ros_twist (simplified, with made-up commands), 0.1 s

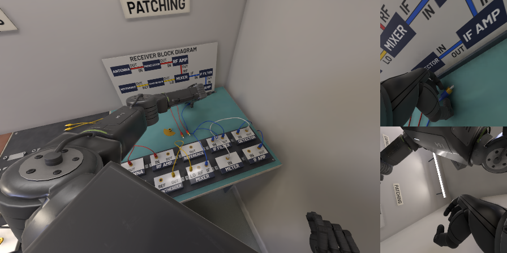R 277 -187 1086, 91 42 8, -24 35 91, 12, tips 14 22 90, 14 57 91, 5 36 63, -8 34 55, -18 33 50. L 653 338 852, 2 5 -100, -48 -88 -6, 12, tips 14 -22 91, 14 -57 92, 5 -36 62, -8 -34 55, -18 -33 50. Base. Head 29 53. Camera 117 36 1448, 53 29 -80, 48 -88 0

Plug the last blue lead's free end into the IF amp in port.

right_twist: {linear: {x: 0.000, y: 0.000, z: 0.000}, angular: {x: 0.00, y: 0.00, z: 0.00}}
right_gripper: {position: 0.012}
right_thumb: {thumb_x: 0.000, thumb_y: 0.000, thumb_z: 0.000}
right_index: {index_x: 0.000, index_y: 0.000, index_z: 0.000}
right_middle: {middle_x: 0.000, middle_y: 0.000, middle_z: 0.000}
right_ring: {ring_x: 0.000, ring_y: 0.000, ring_z: 0.000}
right_little: {little_x: 0.000, little_y: 0.000, little_z: 0.000}
left_twist: {linear: {x: 0.000, y: 0.000, z: 0.000}, angular: {x: 0.00, y: 0.00, z: 0.00}}
left_gripper: {position: 0.012}
left_thumb: {thumb_x: 0.000, thumb_y: 0.000, thumb_z: 0.000}
left_index: {index_x: 0.000, index_y: 0.000, index_z: 0.000}
left_middle: {middle_x: 0.000, middle_y: 0.000, middle_z: 0.000}
left_ring: {ring_x: 0.000, ring_y: 0.000, ring_z: 0.000}
left_little: {little_x: 0.000, little_y: 0.000, little_z: 0.000}
cmd_vel: {linear: {x: 0.000, y: 0.000}, angular: {z: 0.00}}
head: {pan: 0.00, tilt: 0.00}
